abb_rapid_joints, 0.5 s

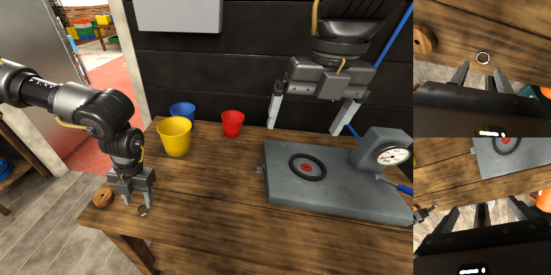R joints 140 16 -102 102 -84 47 173, 441 -121 322, 0 0 -100, 0 -100 0, 110. L joints 116 40 -118 136 -68 15 5, 356 261 56, -16 -1 -99, 3 -100 0, 56. Torso joints 693. Camera 134 16 519, 76 14 -64, 19 -98 0
T_ROB_R: MoveAbsJ [139.8,16.3,-102.3,101.5,-83.6,47.1,172.6], vmax, fine, tool0;
T_ROB_R: g_MoveTo 110.0;
T_ROB_L: MoveAbsJ [116.1,39.8,-118.2,136.5,-67.5,15.4,4.7], vmax, fine, tool0;
T_ROB_L: g_MoveTo 55.5;
Set_torso [692.5];

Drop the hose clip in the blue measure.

T_ROB_R: MoveAbsJ [139.9,16.3,-102.3,101.4,-83.7,47.2,172.5], vmax, fine, tool0;
T_ROB_L: MoveAbsJ [110.8,38.5,-121.3,135.2,-65.5,8.1,3.2], vmax, fine, tool0;
